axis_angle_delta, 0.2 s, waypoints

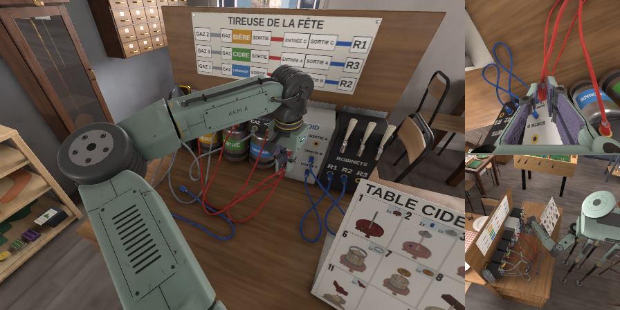R 701 56 175, 18 -9 -98, 39 92 -1, 15. Base. Camera 235 33 562, 72 30 -63, 38 -92 0

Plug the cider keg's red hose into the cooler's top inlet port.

position: 4.5 0.0 2.2; rotation: 0.01 -0.03 1.00 17.5; gripper: 0.0
base: 0.0 0.0 0.0
